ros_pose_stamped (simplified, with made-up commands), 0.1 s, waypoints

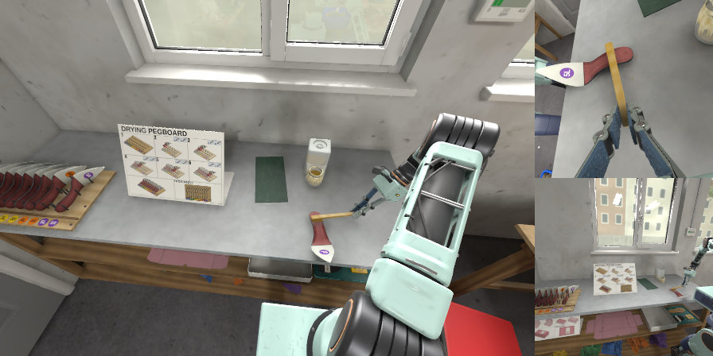R 481 -149 50, -26 56 -79, 97 17 -20, 13. Base. Head 6 49. Camera -2 143 762, 66 7 -75, 10 -99 0
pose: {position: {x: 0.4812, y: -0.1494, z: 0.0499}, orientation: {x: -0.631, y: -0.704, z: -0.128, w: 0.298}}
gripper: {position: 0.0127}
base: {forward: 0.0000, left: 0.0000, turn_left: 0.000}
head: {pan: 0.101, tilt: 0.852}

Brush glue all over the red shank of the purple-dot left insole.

pose: {position: {x: 0.5011, y: -0.1521, z: 0.0464}, orientation: {x: -0.630, y: -0.705, z: -0.138, w: 0.296}}
gripper: {position: 0.0090}
base: {forward: 0.0000, left: -0.0003, turn_left: 0.000}
head: {pan: 0.098, tilt: 0.850}
